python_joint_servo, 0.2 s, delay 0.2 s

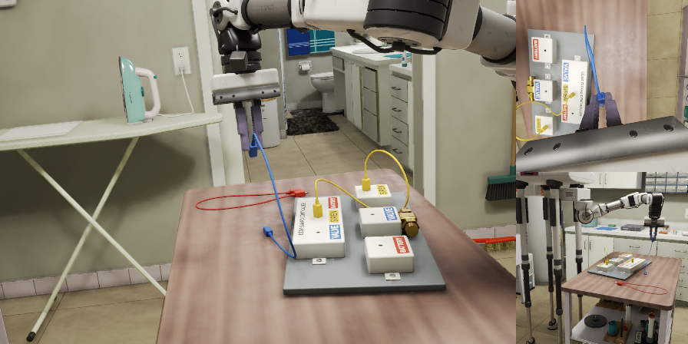R joints -38 107 87 100 76 101 19, 720 -80 204, -2 20 -98, 99 14 0, 12. Torso joints 560. Base. Camera 762 861 420, -5 -96 -27, -99 8 -9
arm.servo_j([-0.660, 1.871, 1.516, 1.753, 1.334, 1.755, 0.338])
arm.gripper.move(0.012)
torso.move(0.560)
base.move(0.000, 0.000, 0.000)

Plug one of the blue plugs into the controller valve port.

arm.servo_j([-0.682, 1.932, 1.573, 1.841, 1.225, 1.852, 0.018])
arm.gripper.move(0.000)
